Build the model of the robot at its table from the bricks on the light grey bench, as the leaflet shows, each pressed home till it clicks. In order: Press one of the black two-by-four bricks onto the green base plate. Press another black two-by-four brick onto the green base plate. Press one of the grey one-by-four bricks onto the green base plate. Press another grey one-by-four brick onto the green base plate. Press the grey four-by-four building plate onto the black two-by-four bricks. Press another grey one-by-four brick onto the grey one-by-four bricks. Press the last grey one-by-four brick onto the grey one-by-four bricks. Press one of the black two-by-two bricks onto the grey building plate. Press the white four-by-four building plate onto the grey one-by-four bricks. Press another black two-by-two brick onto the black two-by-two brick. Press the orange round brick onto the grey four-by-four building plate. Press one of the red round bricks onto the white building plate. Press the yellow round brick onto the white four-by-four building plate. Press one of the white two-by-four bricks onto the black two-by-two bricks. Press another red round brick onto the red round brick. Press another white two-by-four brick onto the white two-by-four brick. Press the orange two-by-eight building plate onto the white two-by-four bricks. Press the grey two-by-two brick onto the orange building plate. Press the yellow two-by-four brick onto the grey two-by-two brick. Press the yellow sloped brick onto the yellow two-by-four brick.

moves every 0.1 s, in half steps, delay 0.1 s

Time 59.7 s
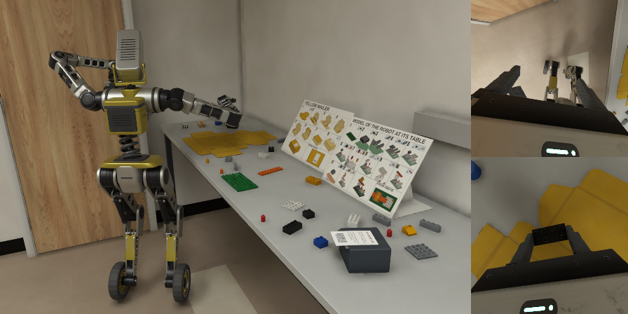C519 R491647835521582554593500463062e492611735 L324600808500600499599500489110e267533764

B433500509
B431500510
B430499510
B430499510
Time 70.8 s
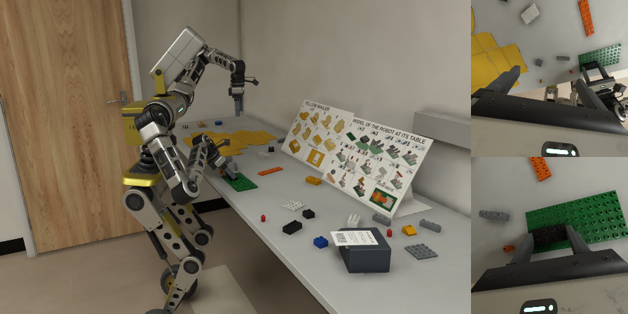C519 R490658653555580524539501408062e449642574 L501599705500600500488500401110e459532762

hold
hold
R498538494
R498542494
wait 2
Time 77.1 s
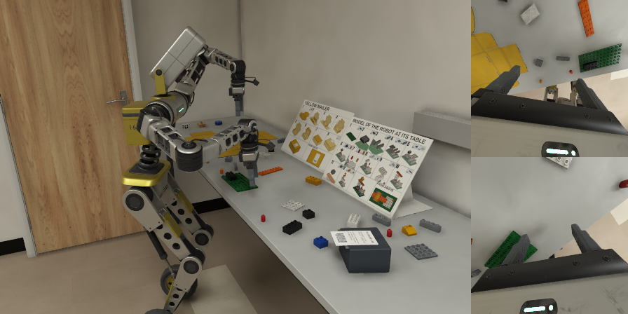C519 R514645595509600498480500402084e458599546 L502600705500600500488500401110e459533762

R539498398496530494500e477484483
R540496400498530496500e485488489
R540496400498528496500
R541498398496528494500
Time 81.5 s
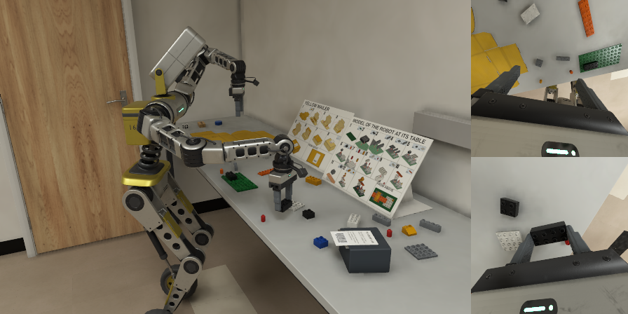C519 R534649553500600499442500418062e463597549 L502600705499600500488500401110e459533762

R465496606502470500500
R465500606502472502500
R465500606502472502500
R465502608502470500500
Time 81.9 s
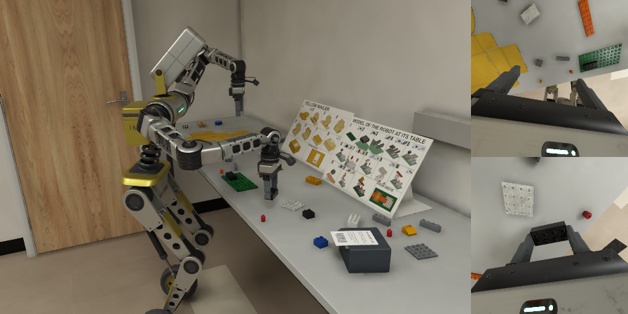C519 R526648575500600500461500408062e460599547 L502600705500600500488500401110e459533762

R465502608500470500500
R465500606500472502500
R465500606502472502500e528508526
R463500606502470500500e532506530
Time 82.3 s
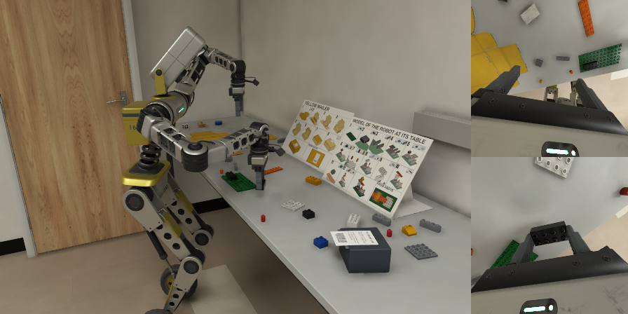C519 R518648598500600500482500402062e463601550 L502600705500600500488500401110e459533762

R465500604500470500500e536508536
R465500604500472500500
R465500606500472500500
R465502606502472500500
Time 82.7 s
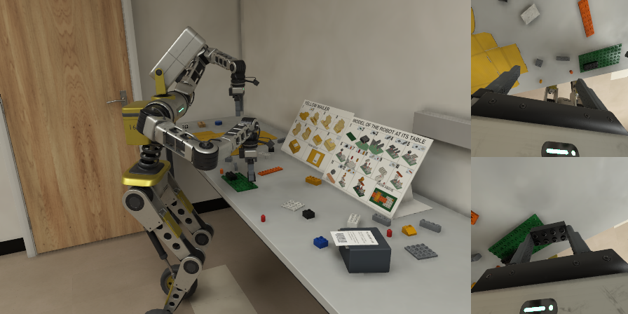C519 R509648621500600500504500400062e471603559 L502600705500600500488500401110e459532762

R465504604502472500500
R465506604500472502500
R468510600500472500500
R470520592500474500500
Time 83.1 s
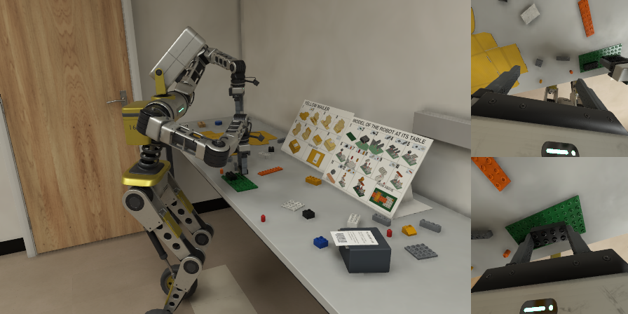C519 R501649643500600500525500403062e479606573 L502600705500600500488500401110e459532762

R475528573502478500500
R485536539502488500500
R495534512
R500520500500498500500
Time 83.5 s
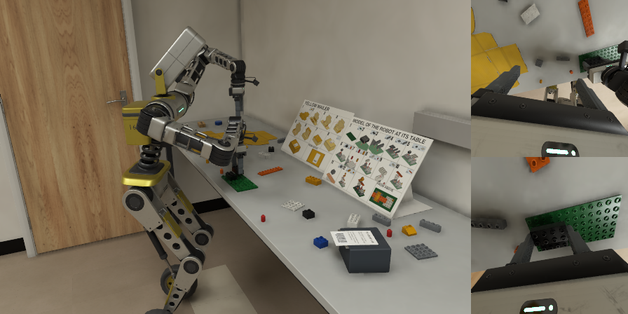C519 R496656656500600500537500407062e483610586 L502600705500600500488500401110e459532762

hold
hold
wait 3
R500504498
R498510496502500500500e499498492
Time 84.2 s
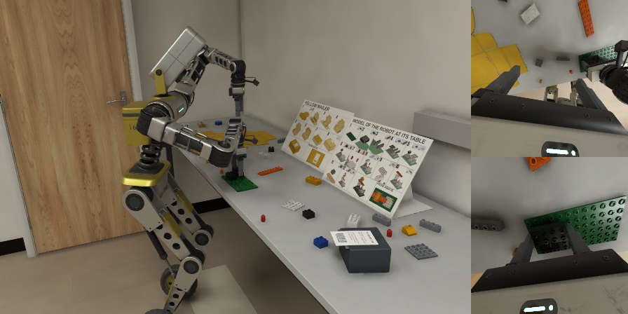C519 R497657656500600500538500408062e482611586 L502600705500600500488500401110e459533762

R498514498
R500512498
R500512498
R500514498
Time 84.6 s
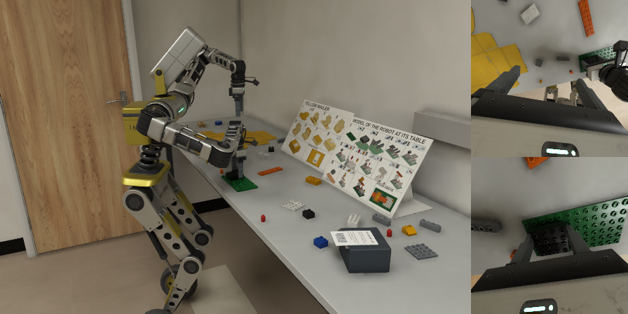C519 R496659655500600501538501408062e482611584 L502600705500600500488500401110e459533762

R498524496
R498534496
R498532496
hold
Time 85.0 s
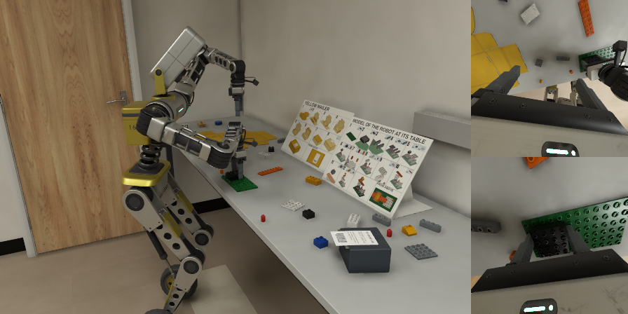C519 R496660655501600501538501408062e482612584 L502599705500600500488500401110e459533762

hold
hold
R498516498
R500504500500500502510
R500500500
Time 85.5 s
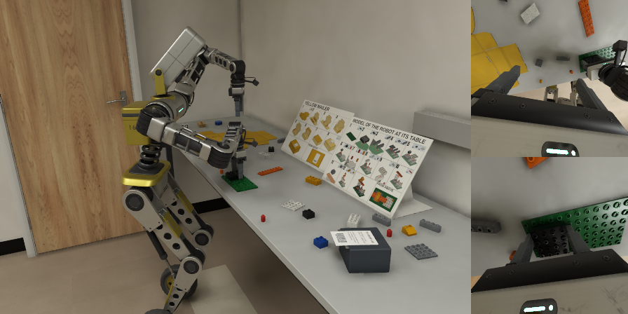C519 R496660655500600501538501408062e482612584 L502600705500600500488500401110e459533762

hold
hold
hold
hold
R500472500498498500500 L490504525502512502486
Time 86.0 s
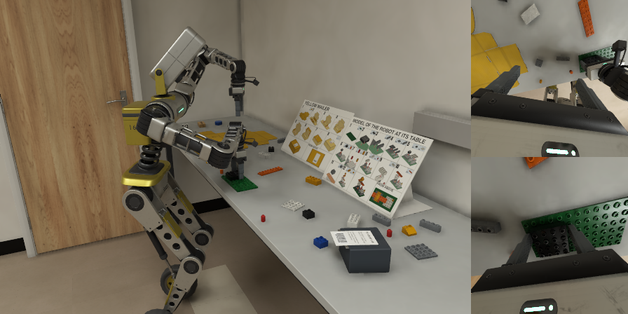C519 R496660655500600501538501408072e482612584 L502600705500600500488500401110e459533762

R500444500498494500500 L481510553502524504500
R500430502500484498500e516456499 L473512570502532506500
R500434500500476500500e518440495 L471512576502534506500
R500458498500482500500e512454497 L471512578504536506500
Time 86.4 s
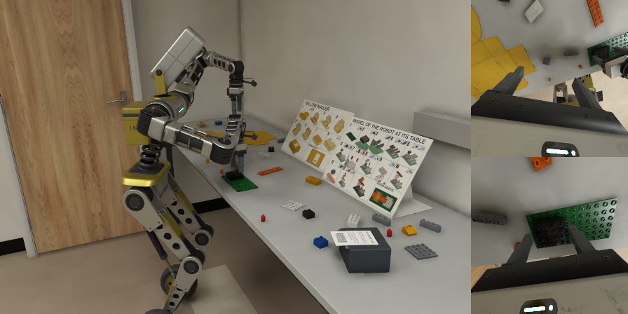C519 R496650655500600500544500410072e484606585 L498601715497600501473500404096e455539770

Re504482498 L469512580504536506500
L469512578506536506500
L473512576506536504500
L480510561506528504500
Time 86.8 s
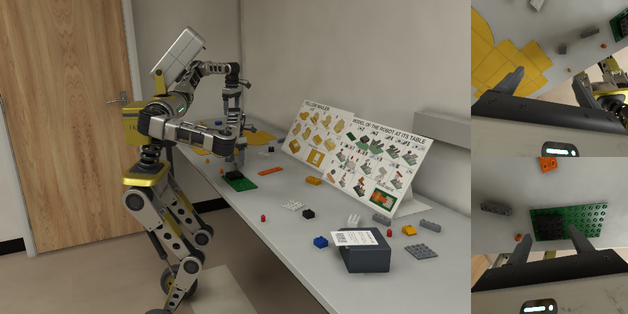C519 R496645655500600500551500414072e486600584 L491604731493600503449499414096e447555783

L487508541504518504500
L492506532504514502500
L492506534504512502500
L490506533504512502500e490538507
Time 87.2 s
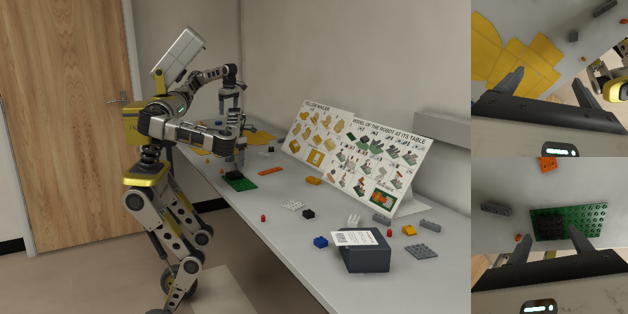C519 R496645655500600500551500414072e486600584 L488606741492599507435500424096e444570788

L492504528502512502500e486520505
L497502522502512500500e486506503
L499504520502510500500e484498503
L497506520502508502500e476484502
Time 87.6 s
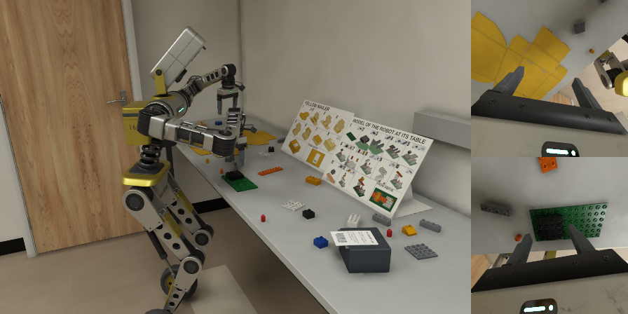C519 R496645655500600500551500414072e486600584 L486607747492599509428500431096e441576789

L497504522502508502500e468466500
L497504522502508502500e464462500
L499504520502508500500e470470498
L499504520502508500500e474472496
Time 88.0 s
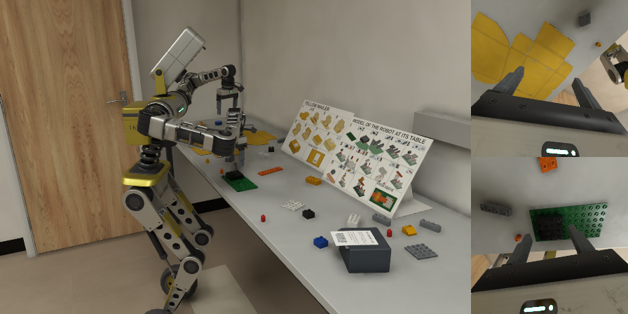C519 R496645655500600500551500414072e486601584 L485608752491599510424500435096e435570789

L502506528502512502500e470468496
L511512553502524502500e465458490
L521518572506534502500e470470492
L533520574506536502500
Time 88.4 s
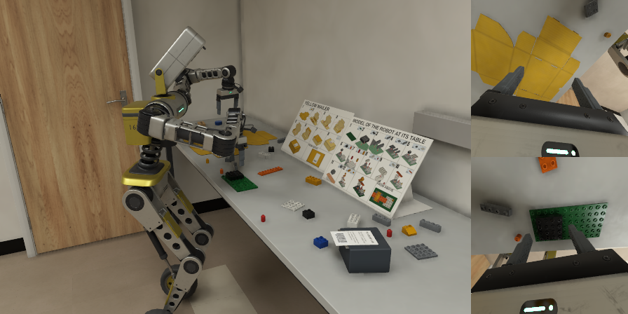C519 R496645655500600500551500414072e486600584 L486609759491599513417500445096e428563788

L548522565506536502500
L561522556508536503500
L569520546508538501500
L576518537508538501500
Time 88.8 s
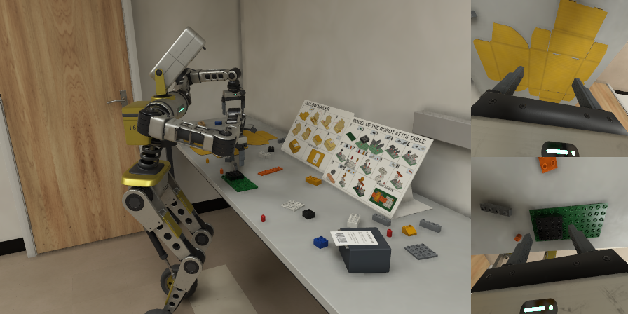C519 R496645655500600500551500414072e486601584 L495614774493598519405499469096e431565788

L578518531508538501500
L581520525508536501500e581618491
L583520521506536498500e576600479
L585516515506536498500e568560474
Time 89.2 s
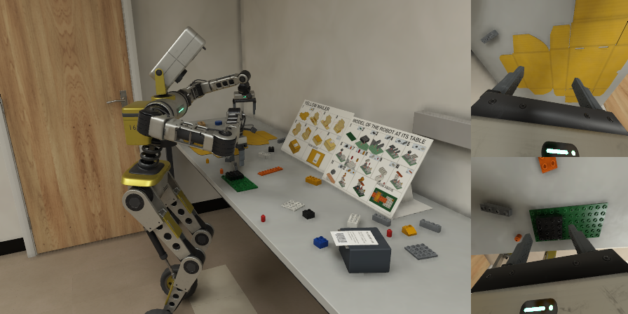C519 R496645655500600500551500414072e486600584 L511618782498597525400499496096e446585788

L585516515508536499500
L585516517508536497500
L585522517508538497500
L585524515508538497500
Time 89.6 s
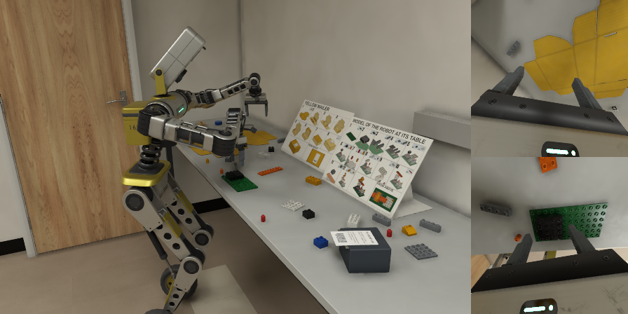C519 R496645655500600500551500414072e486601584 L529622786506596528403499523096e459595783

L583526513506536496500
L581532513506536494500
L577538513506538494500
L571546511506538494500
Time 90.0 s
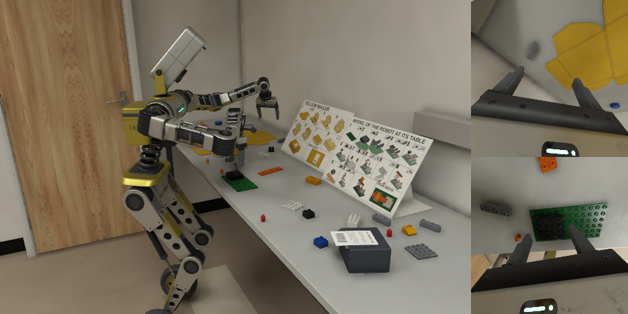C519 R496645655500600500551500414072e486600584 L547628791516594530413499549096e469599777

L564556508504536494500
L552566505504536494500
L536568502504532494500
L518560499502522494500
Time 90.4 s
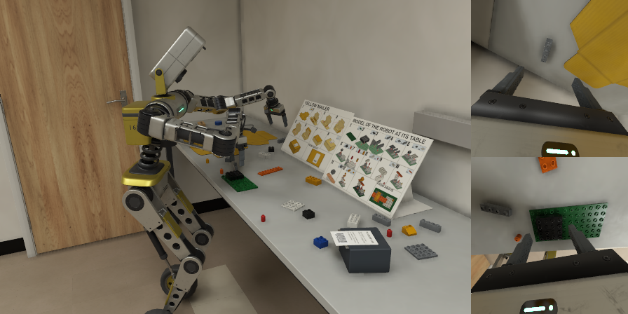C519 R496645655500600500551500414072e486600584 L560640793527592528430499571096e474602772

L508544497500512496500
L502520496
L500506496
hold
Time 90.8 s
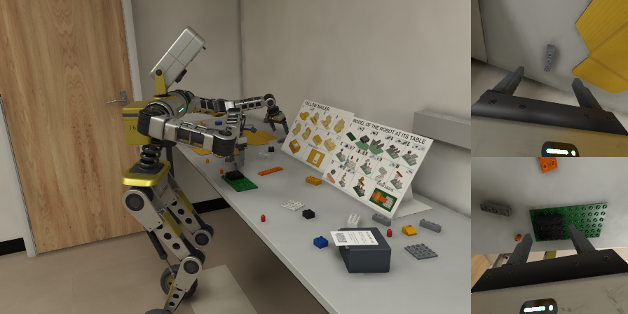C519 R496645655500600500551500414072e486601584 L562649793532591526438500578096e473605772

L500500500
hold
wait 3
L506526498500492500460
L510552499500486500460
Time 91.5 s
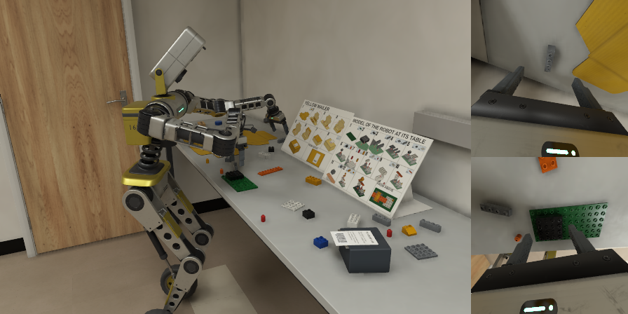C519 R496645655500600500551500414072e486601584 L562649793532591525438500578096e473605772

L508556499500490500460
L502542500500496500480
L500522500
hold
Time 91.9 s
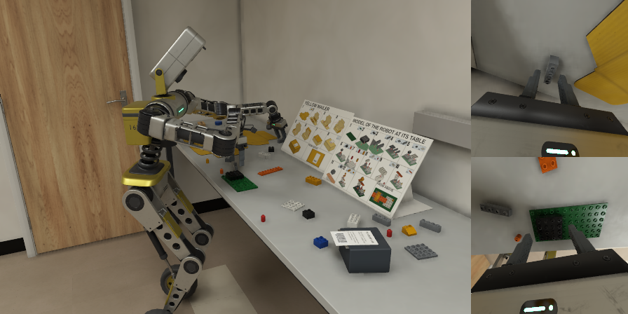C519 R496645655500600500551500414072e486601584 L563660793530591527432500574036e475609769

hold
L500498500500500500464
hold
L500500500
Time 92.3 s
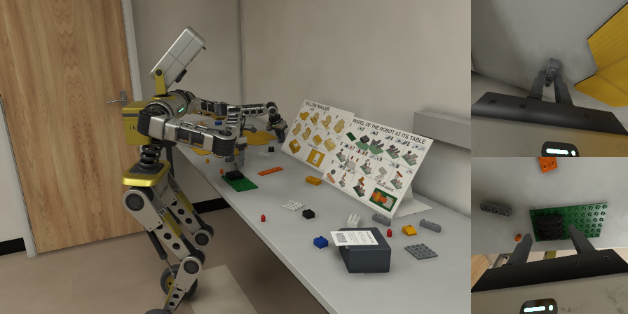C519 R496645655500600500551500414072e486601584 L564661793530591528432500574015e476609768

hold
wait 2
L494474498
L486446493
L469426486
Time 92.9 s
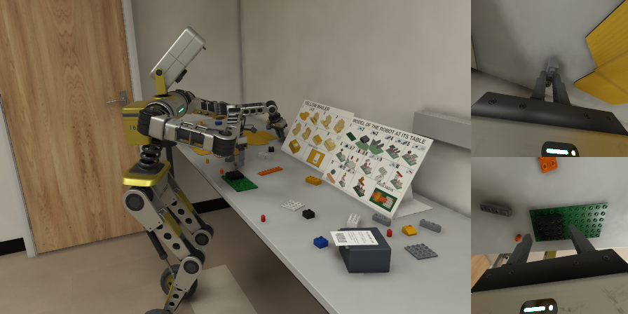C519 R496645655500600500551500414072e486601584 L563657793530591528432500574014e475608769

L451420477
L442416470
L438416468
L436418468
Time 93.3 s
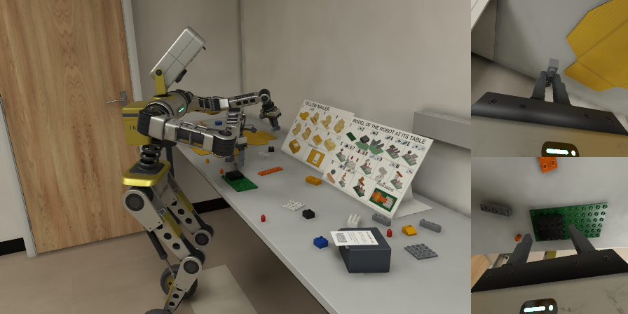C519 R496645655500600500551500414072e486601584 L553639787530591528432500574014e466603777

L436420470
L444430472
L453444477
L475468488
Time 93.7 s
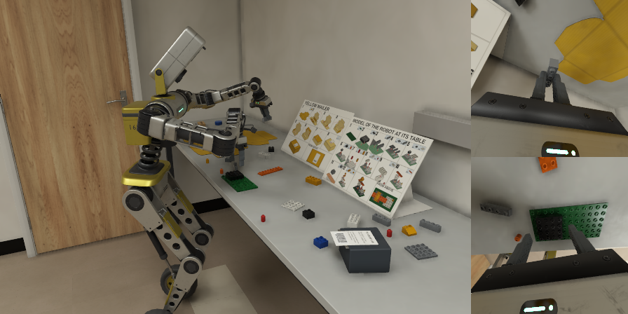C519 R496645655500600500551500414072e486601584 L540623781530591528432500574014e458595784

L492488497
L500500500
hold
hold
B499500495
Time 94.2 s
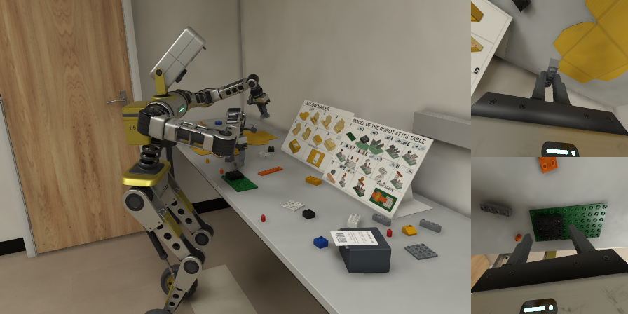C519 R496645655500600500551500414072e486601584 L538620780530591527432500573014e456594785

B497500487
B495500477
L500500498 B493500468
B491500460
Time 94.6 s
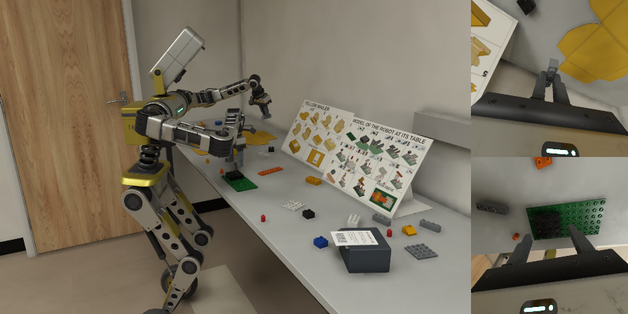C519 R495645652500600500547500412072e482601582 L541620775531591526435500576014e460594783

B489501452
L500498498 B488501444
R500500498 L502498498500502498500 B487501437
R500500498 L502500498 B486501432
